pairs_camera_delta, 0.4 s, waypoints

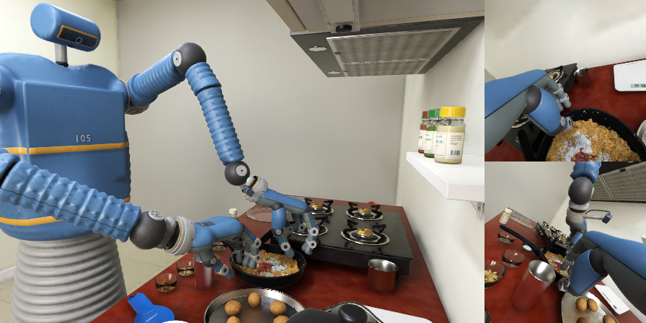R -21 295 893, 39 82 43, 68 -57 47, 27, tips 26 48 198, 37 102 200, 7 102 200, -22 101 194. L 180 280 1001, 19 98 3, -96 20 -21, 31, tips 26 -47 198, 42 -103 200, 11 -106 200, -18 -65 107. Camera 486, 2 -99 -13

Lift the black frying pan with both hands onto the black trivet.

R: position x=-56 y=-70 z=-30 rotation rx=+0.2 ry=-0.2 rz=+0.1 grip=+12 thumb thumb_x=+0 thumb_y=-6 thumb_z=+0 index index_x=+0 index_y=+7 index_z=+0 middle middle_x=+0 middle_y=+6 middle_z=+0 ring ring_x=+0 ring_y=+8 ring_z=+0 | L: position x=-25 y=-79 z=+41 rotation rx=+0.0 ry=-0.2 rz=+0.4 grip=+12 thumb thumb_x=+0 thumb_y=+7 thumb_z=+0 index index_x=+0 index_y=-6 index_z=+0 middle middle_x=+0 middle_y=-4 middle_z=+0 ring ring_x=+0 ring_y=+0 ring_z=+0
